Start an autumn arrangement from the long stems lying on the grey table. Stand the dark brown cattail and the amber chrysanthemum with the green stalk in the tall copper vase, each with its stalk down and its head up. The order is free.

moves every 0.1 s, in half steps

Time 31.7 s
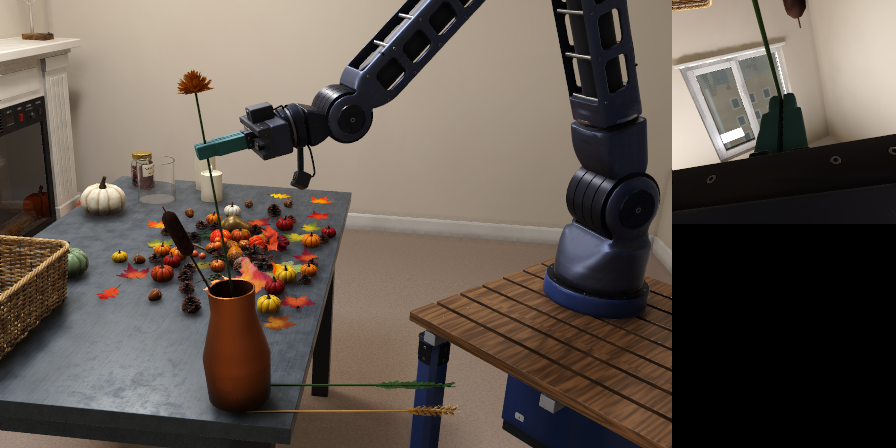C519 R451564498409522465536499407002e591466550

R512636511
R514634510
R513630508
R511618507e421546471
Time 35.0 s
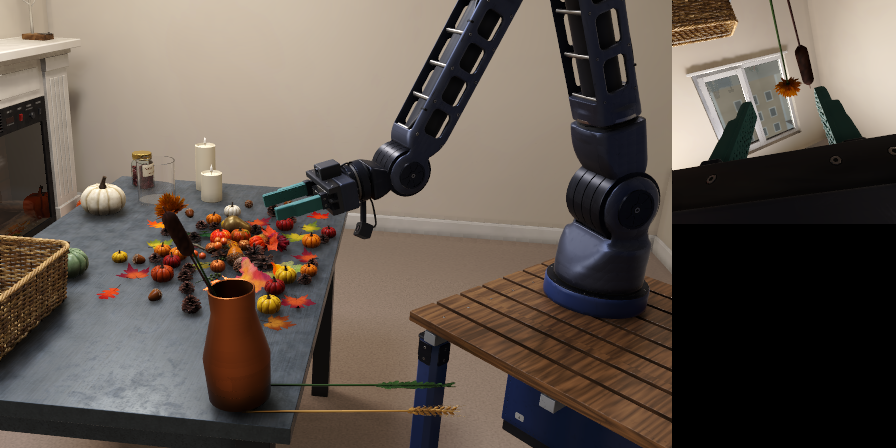C519 R477586509409522465536499407060e592466552

hold
hold
hold
hold
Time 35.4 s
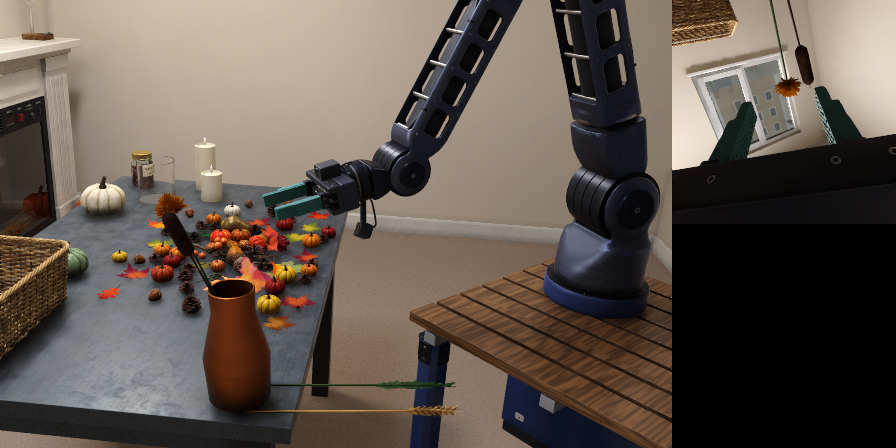C519 R477586509409522465536499407060e592466552

done
